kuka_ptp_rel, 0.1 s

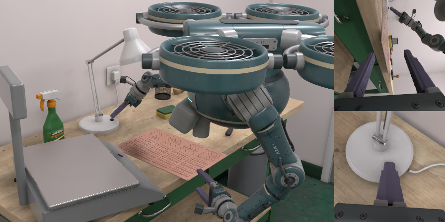R joints 17 52 11 36 -103 45 -52, 372 -588 894, 66 -14 -73, -19 -98 2, 0. L joints -37 -2 -12 75 106 -67 124, 79 -77 867, 31 -95 0, 0 0 100, 60. Torso joints 639. Camera 322 1207 1648, -9 -92 -38, -100 9 3

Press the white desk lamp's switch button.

R: PTP_REL {A1 1.95, A2 -0.32, A3 -0.37, A4 -2.50, A5 0.13, A6 -0.16, A7 -1.93}
